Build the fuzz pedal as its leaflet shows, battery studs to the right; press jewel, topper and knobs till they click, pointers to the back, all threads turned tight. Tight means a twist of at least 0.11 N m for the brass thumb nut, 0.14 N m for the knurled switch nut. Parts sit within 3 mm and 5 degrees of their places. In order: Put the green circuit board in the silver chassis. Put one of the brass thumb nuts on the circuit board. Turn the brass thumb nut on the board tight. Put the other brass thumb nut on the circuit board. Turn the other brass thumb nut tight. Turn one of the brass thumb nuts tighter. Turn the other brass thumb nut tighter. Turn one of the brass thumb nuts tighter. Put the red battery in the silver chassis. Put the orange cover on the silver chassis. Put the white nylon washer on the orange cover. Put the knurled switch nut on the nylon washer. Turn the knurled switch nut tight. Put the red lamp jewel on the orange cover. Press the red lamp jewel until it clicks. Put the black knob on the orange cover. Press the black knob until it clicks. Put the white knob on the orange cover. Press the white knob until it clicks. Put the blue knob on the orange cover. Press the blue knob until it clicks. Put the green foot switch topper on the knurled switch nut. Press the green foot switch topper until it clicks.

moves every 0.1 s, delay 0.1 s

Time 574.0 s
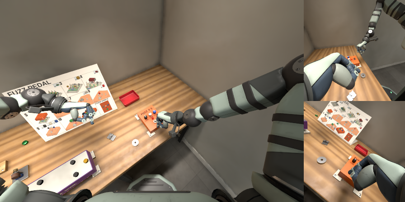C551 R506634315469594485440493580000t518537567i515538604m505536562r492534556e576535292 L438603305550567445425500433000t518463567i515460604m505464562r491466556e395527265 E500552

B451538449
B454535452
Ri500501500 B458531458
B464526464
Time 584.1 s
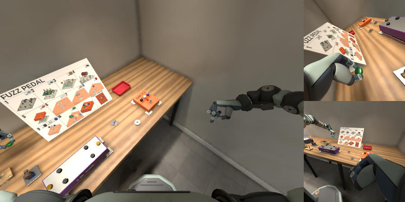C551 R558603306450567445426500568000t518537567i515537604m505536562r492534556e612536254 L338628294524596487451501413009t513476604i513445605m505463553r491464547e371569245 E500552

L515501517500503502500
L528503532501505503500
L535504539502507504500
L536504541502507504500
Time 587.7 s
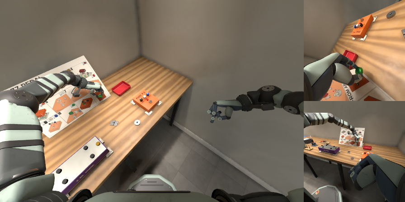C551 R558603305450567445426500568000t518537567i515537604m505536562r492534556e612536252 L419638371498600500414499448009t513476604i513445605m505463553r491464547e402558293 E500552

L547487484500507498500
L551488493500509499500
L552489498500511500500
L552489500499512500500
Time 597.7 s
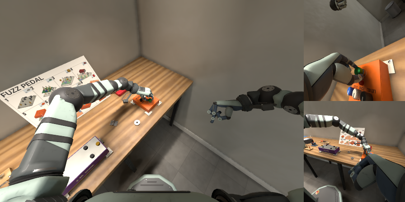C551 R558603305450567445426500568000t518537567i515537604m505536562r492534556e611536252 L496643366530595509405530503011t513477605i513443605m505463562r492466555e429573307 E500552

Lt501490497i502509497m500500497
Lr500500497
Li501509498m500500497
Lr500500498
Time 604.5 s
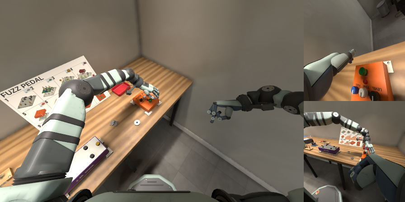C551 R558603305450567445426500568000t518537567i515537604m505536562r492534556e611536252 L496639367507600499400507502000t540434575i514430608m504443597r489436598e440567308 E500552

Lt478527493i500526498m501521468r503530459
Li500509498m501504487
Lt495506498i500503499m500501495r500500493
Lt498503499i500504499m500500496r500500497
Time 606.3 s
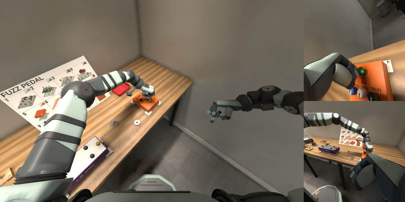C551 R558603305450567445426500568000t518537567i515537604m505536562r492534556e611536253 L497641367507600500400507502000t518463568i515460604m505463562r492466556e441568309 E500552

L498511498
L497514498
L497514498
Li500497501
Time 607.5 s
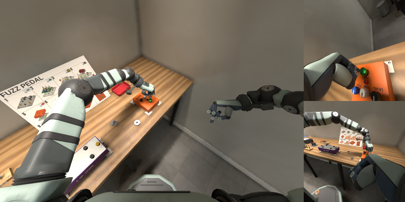C551 R558603305450567445426500568000t518537567i515537604m505536562r492534556e611536252 L496634367507600500400507502000t518463567i514458605m505463562r492466556e440563308 E500552

L499482497i500502499
L499492499
L499497500
hold
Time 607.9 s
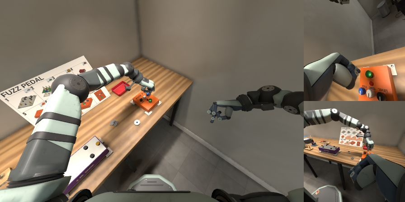C551 R558603305450567445426500568000t518537567i515537604m505536562r492534556e611536253 L496631367507600500400507502000t518463567i515462604m505463562r492466556e439561308 E500552

hold
Li500499500
Lt500500507i499492503
Lt498506523i497476504
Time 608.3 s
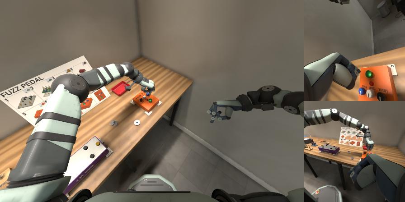C551 R558603305450567445426500568000t518537567i515537604m505536562r492534556e611536252 L496631367507600500400507502000t518463569i515460604m505463562r492466556e439561308 E500552

Lt496525535i497460502
Lt495545528i499458498
Li500469496
Lt499524501
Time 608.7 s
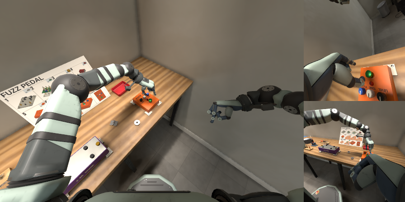C551 R558603305450567445426500568000t518537567i515537604m505536562r492534556e611536252 L496631367507600500400507502053t513504605i512414605m505463562r492466556e439561308 E500552

Lt500510498
hold
hold
hold
L494494493497498500500t500496501i500504501
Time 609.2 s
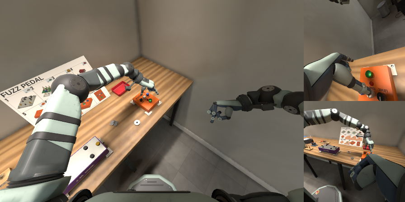C551 R558603305450567445426500568000t518537567i515537604m505536562r492534556e611536252 L496631367507600500400507502060t513510603i512411604m505463562r492466556e439561308 E500552

L487487486495495500500
L479480479492493500500i500503501
L474476474490492500500
L471474470488490499500e464477484
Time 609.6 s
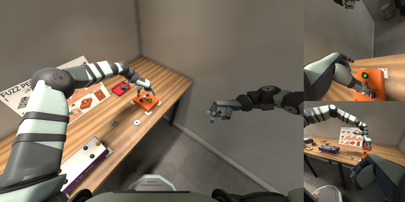C551 R558603305450567445426500568000t518537567i515537604m505536562r492534556e611536252 L488623359507599490401506492055t513506604i512415605m505463562r492466556e429551304 E500552

L469474468487489499500e461480481
L468477468487489499500
L468479467487489498500
L467481466486489497500
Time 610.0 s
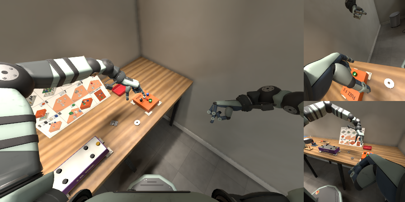C551 R558603305450567445426500568000t518537567i515537604m505536562r492534556e612536253 L475613345512595472404505473054t513506604i512415605m505463562r492466556e411542294 E500552

L467482467486490497500
L466483467487490496500
L466483467487489496500
L466485466487489495500
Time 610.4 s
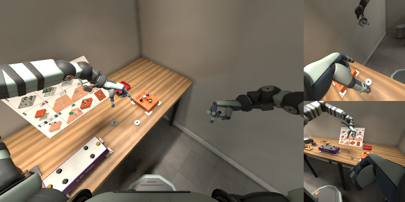C551 R558603305450567445426500568000t518537567i515537604m505536562r492534556e612536253 L458605329525586455411502454054t513506604i512415605m505463562r492466556e395540280 E500552

L466487465488490494500
L466492466488490494500
L467497467488490494500
L471500470489491494500
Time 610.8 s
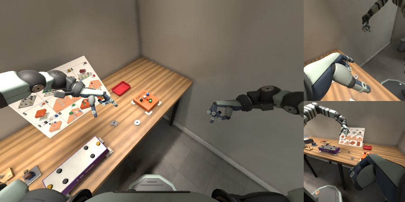C551 R558603305450567445426500568000t518537567i515537604m505536562r492534556e612536253 L446602316539576447419501442054t513506604i512415605m505463562r492466556e381546263 E500552

L476502474491492494500
L482503480494494496500
L488502487496497497500
L494501493
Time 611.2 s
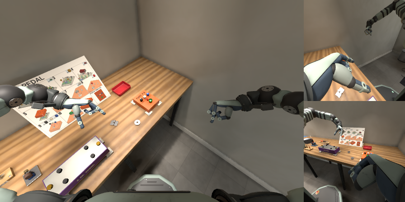C551 R558603306450567445426500568000t518537567i515537604m505536562r492534556e612536253 L438603307549567445425501434054t513506604i512415605m505463562r492466556e375553252 E500552

hold
hold
hold
hold
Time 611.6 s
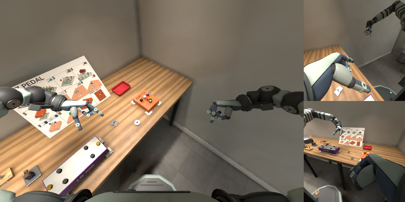C551 R558603306450567445426500568000t518537567i515537604m505536562r492534556e612536253 L437603307549566444425500434054t513506604i512415605m505463562r492466556e375554251 E500552

L500499498
Rt500501502i499503501m500500501
Rt499499515i498516504m500501510r500499504 L500499499500499500500
Rt497484532i498530504m499513529r499501521
Rt496464534i501540502m498532539r498524542
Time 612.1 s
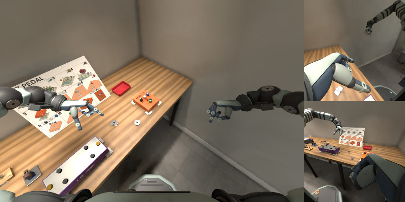C551 R558603306450567445426500568000t516535584i514551607m505538576r492532563e612536253 L437603307550566444425500434054t513506604i512415605m505463562r492466556e374554251 E500552

Rt496456520i503538497m499548530r498546540
Rt498468505i503526496m500536513r499553522
Rt499483498i503513497m500524502r500534505
Rr500516499
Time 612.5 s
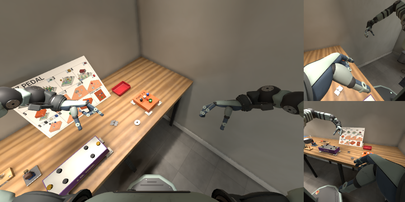C551 R558603306450567445426500568081t512492604i517588605m503584606r490584603e612536253 L437603307550566444425500434054t513506604i512415605m505463562r492466556e374554251 E500552

Rr500506499
hold
hold
hold
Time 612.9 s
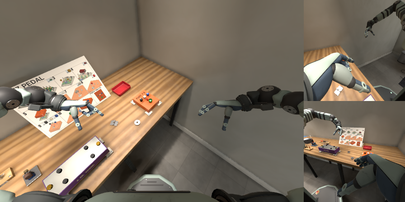C551 R558603306450567445426500568081t512489603i518589604m503589606r490590602e612536253 L437603307550566444425500434054t513506604i512415605m505463562r492466556e374554251 E500552

hold
hold
hold
hold
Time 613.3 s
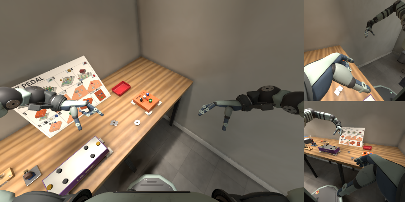C551 R558603306450567445426500568081t512489603i518589604m503589606r490590602e612536253 L437603307550566444425500434054t513506604i512415605m505463562r492466556e374554251 E500552

hold
hold
hold
hold
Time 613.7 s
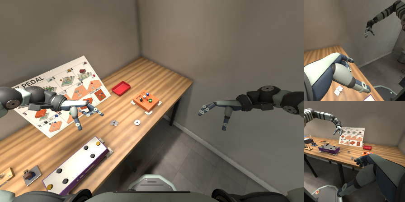C551 R558603306450567445426500568081t512489603i518589604m503589606r490590602e612536253 L437603307550566444425500434054t513506604i512415605m505463562r492466556e374554251 E500552

done
